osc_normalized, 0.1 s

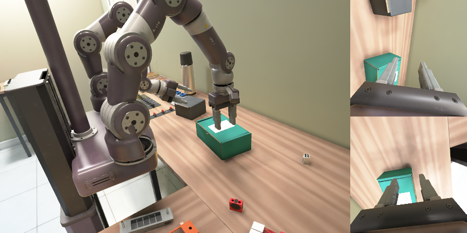R 407 -133 1059, 1 0 -100, -100 6 -1, 50. L 411 175 1074, 87 -5 -49, 49 -3 87, 50. Base. Camera -13 -738 1461, 32 84 -44, 90 -41 -13

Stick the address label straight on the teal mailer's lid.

done
